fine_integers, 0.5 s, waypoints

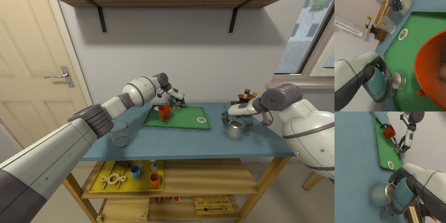R 836 -208 949, 34 -23 -91, 55 83 0, 78, tips 21 9 153, 34 107 155, 9 107 155. L 1050 157 930, 44 9 -89, -22 98 0, 0, tips 24 -43 132, 28 -69 134, 9 -54 90. Camera 254 23 1303, 85 22 -47, 25 -97 0
83639,-20775,94946,7876,26180,-1746,7787,2120,873,15330,3353,10704,15458,900,10695,15451,105016,15709,93012,-2937,26600,633,0,2421,-4333,13236,2779,-6930,13439,870,-5381,8983

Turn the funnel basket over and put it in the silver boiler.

83667,-20751,97250,7757,26138,-1657,7846,2136,840,15328,3349,10728,15457,895,10720,15454,104175,14290,94606,-3485,27281,477,20,2510,-4987,13046,2859,-6303,13264,874,-5399,8224
